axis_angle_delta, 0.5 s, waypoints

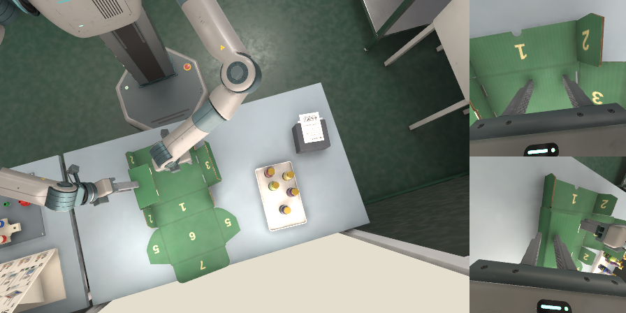R 625 -143 98, 1 45 -89, 0 89 45, 31. L 595 41 15, 0 0 -100, 1 100 0, 71. Base. Camera 798 202 1132, -14 5 -99, 34 94 0

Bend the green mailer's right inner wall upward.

right position: 0.2 3.7 -0.4; rotation: 1.00 -0.02 0.04 0.8
left position: -0.2 0.1 -1.5; rotation: 0.61 0.76 -0.21 0.4; gripper: 7.2
base: 0.0 0.0 0.0
